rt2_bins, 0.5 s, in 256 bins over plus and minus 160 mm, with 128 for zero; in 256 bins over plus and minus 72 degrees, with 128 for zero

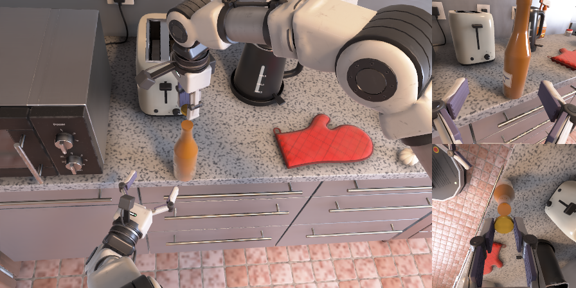R 676 -235 296, 0 0 -100, 95 -31 0, 28. L 670 -121 122, 33 -94 -8, -94 -33 0, 96. Camera 358 145 903, 29 -47 -83, -76 -64 10

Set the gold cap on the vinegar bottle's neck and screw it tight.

0 129 128 112 127 128 128 255 128 128 128 128 128 128 0
